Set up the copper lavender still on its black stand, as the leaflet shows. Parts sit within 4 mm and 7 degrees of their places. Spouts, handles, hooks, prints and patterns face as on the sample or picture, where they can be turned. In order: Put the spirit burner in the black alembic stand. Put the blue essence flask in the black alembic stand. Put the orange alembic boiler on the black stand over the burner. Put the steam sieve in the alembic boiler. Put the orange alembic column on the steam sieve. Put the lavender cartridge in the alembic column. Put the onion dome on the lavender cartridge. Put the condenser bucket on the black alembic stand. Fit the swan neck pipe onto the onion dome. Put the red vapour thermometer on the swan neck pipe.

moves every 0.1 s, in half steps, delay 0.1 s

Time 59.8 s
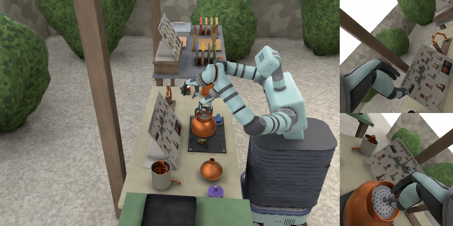C535 R542749609495600500402495484018t512521604i518551605m503551605e574715687 L518692562485598509585518451033t513483604i518438606m503437606e586699507

R506478544500504497500t500499500
R507486568500506497500
R508492586499506496500
R510500598500506494500e532516583
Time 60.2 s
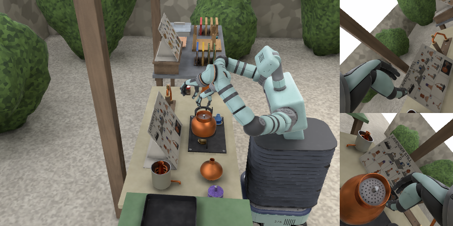C535 R543746620496600499401496487030t512518604i518560605m503561605e578712696 L517692562485598509585518451033t513483604i518438606m503437606e586699507

R512506605500508494500e539520582
R509510608500510494500
R509512608500512492500
R510514606500512492500
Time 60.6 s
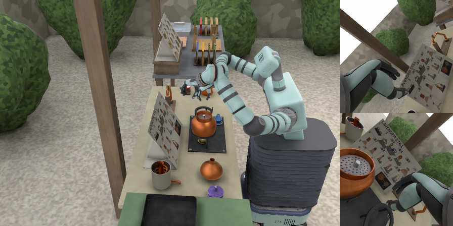C535 R544748644500600499400500494029t512518604i518560605m503561605e587714715 L517692562485598509585518451033t513483604i518438606m503437606e586699508

R509514605500512492500
R510516606500512492500
R509516605500512492500
R509516605500512492500
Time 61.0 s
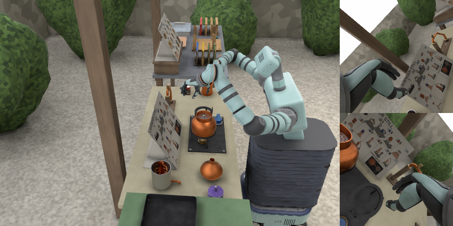C535 R546752667507600498400507503029t512518604i518560605m503561605e602716731 L518692562485598509585518451033t513483604i518438606m503437606e586699508

R509518605500512492500
R509518605500514492500
R509518605500514492500
R510520604500512492500
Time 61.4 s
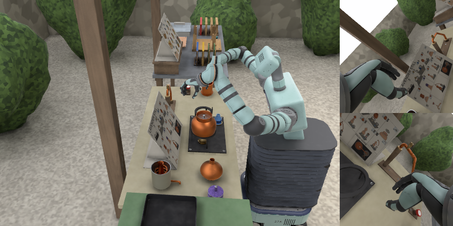C535 R548757691513599496402513512029t512518604i518560605m503561605e619716740 L518692562485598509585518451033t513483604i518438606m503437606e586699508

R509520602500512492500
R509518602502512493500
R509518605502512493500
R509520605500512492500
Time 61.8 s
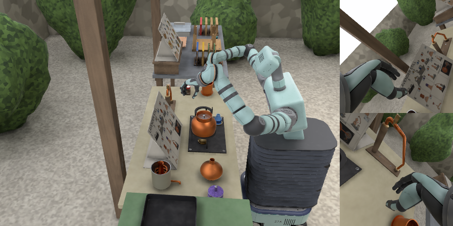C535 R550762714519598494404519521029t512518604i518560605m503561605e631714744 L518692562485598509585518451033t513483604i518438606m503437606e586699508

R510522604500512494500
R509522602500510494500
R510520601500508494500
R510520595502508496500
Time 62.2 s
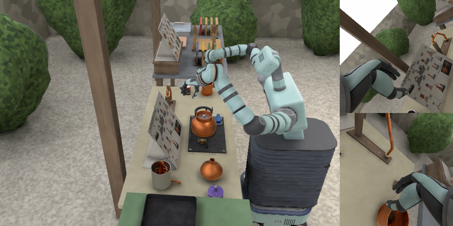C535 R552767738523597491407525529029t512518604i518560605m503561605e637712744 L518692562485598509585518451033t513483604i518438606m503437606e586699508

R508520586502508496500
R507518568
R506516550501502499500
R504514530501502499500
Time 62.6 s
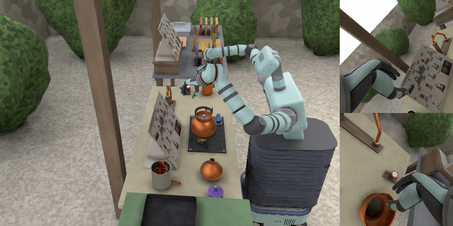C535 R553772756526596490410527533029t512518604i518560605m503561605e637714745 L518692563485598509585518451033t513483604i518438606m503437606e586699508

R503512511
R503506503
hold
hold
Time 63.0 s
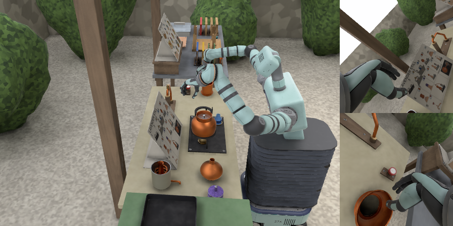C535 R553775759526596490410528533029t512518604i518560605m503561605e636716745 L518692563485598509585518451033t513483604i518438606m503437606e586699508

hold
hold
R502494496
R500494494
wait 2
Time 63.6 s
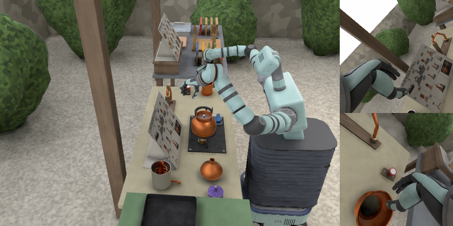C535 R553774758526596490410528533029t512518604i518560605m503561605e636716745 L518692563485598509585518451033t513483604i518438606m503437606e586699508

hold
R500514497t500505500i500495500m501495500
R497532494
R499542496501500501500t500505500i500495500m500495500
R500542497t500504500i500494500m500495500
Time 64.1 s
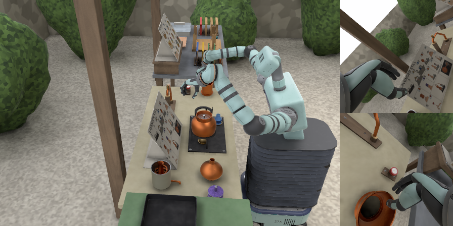C535 R553778758526596490410528533023t513521604i518557605m504557605e635717745 L518692562485598509585518451033t513483604i518438606m503437606e586699508

R503532497t500504500i500495500m500495500
R503520497t500504500i500494500m500495500
R501508499t500504500i500494500m500495500
Rt500504500i500494500m500495500
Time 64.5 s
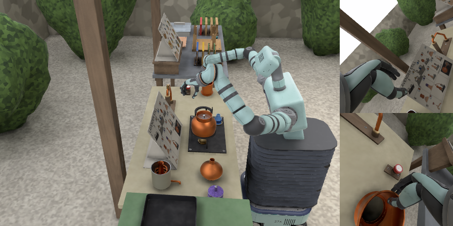C535 R552786758526596491410527533013t513526604i518551606m504552605e634719745 L518692563485598509585518451033t513483604i518438606m503437606e586699508

Rt500504500i500494500m500494500
Rt500505500i500494500m500494500
Rt500505500m500495499
Rt500505500i500498499m500499499
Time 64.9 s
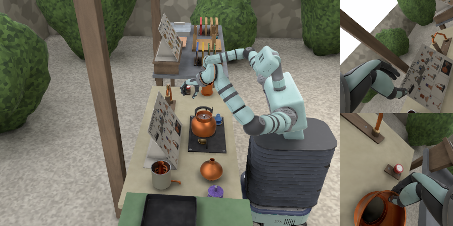C535 R552787758526596491410527533002t513531605i518545606m503546606e634720745 L518692563485598509585518451033t513483604i518438606m503437606e586699508

R503496497t501510496i499492497m500496498
Rt502522490i498486494m500493496
Rt504529484i497480490m501490495
hold
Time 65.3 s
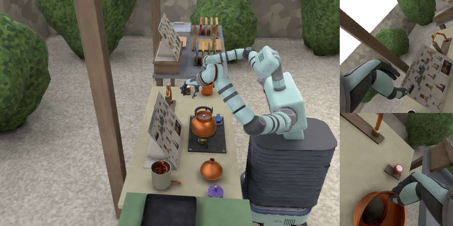C535 R552787758525596491410527534000t513532605i518542605m503544605e634720745 L518692563485598509585518451033t513483604i518438606m503437606e586699508

R503492497i497482491
R501486499
R502476496
R500468486
